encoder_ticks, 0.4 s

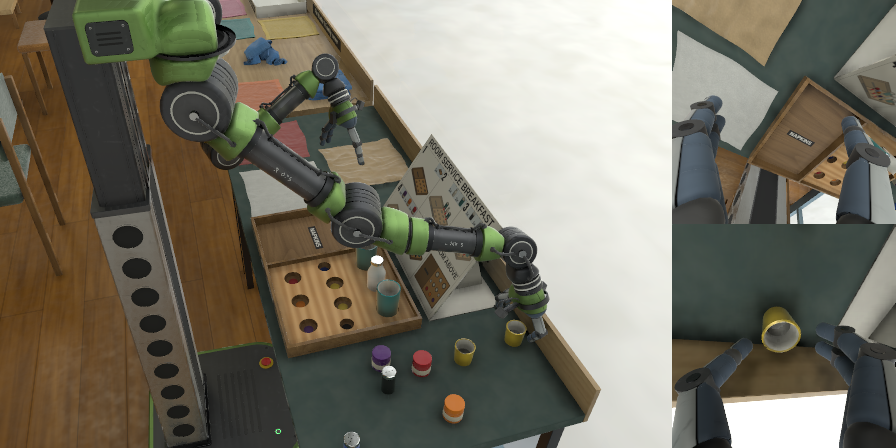R joints 12 40 41 -24 -59 -111, 717 -366 60, 8 22 -97, -36 92 17, 70, tips 0 -44 145, 12 43 146, -12 43 147. L joints 16 -1 123 40 -106 121, 447 252 192, 0 0 -100, 50 -87 0, 126, tips 0 75 145, 12 -74 147, -12 -74 147. Torso joints 701. Base. Camera 101 -1199 1135, 17 76 -63, 97 -22 -1
2188,2505,2516,1776,1371,779,70,0,-44,145,12,43,146,-12,43,147,2227,2037,3447,2508,844,3428,126,0,75,145,12,-74,147,-12,-74,147,701,0,0,2048

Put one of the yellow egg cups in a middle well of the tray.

2188,2528,2436,1759,1420,813,69,0,-45,145,12,42,146,-12,42,147,2227,2037,3448,2508,844,3428,126,0,75,145,12,-74,147,-12,-74,147,701,0,0,2048
